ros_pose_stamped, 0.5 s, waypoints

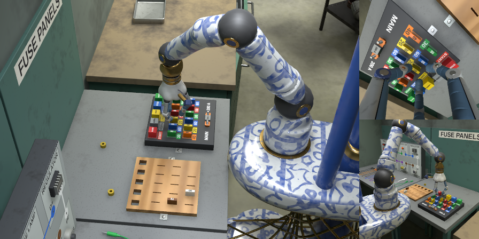R 435 -74 93, -3 -5 -100, 97 24 -4, 34, tips 0 -25 147, 21 12 147, -22 13 146. Base. Camera 181 1155 1212, 14 -72 -68, -98 -20 1
pose: {position: {x: 0.4353, y: -0.0743, z: 0.0930}, orientation: {x: 0.616, y: 0.787, z: -0.029, w: 0.005}}
gripper: {position: 0.0340}
thumb: {thumb_x: 0.0000, thumb_y: -0.0251, thumb_z: 0.1468}
index: {index_x: 0.0215, index_y: 0.0122, index_z: 0.1466}
middle: {middle_x: -0.0218, middle_y: 0.0127, middle_z: 0.1463}
base: {forward: 0.0000, left: 0.0000, turn_left: 0.000}

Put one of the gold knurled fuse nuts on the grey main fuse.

pose: {position: {x: 0.6090, y: 0.0177, z: 0.0902}, orientation: {x: 0.398, y: 0.917, z: -0.001, w: -0.006}}
gripper: {position: 0.0337}
thumb: {thumb_x: 0.0000, thumb_y: -0.0244, thumb_z: 0.1464}
index: {index_x: 0.0219, index_y: 0.0122, index_z: 0.1468}
middle: {middle_x: -0.0220, middle_y: 0.0126, middle_z: 0.1463}
base: {forward: -0.0001, left: 0.0000, turn_left: 0.000}
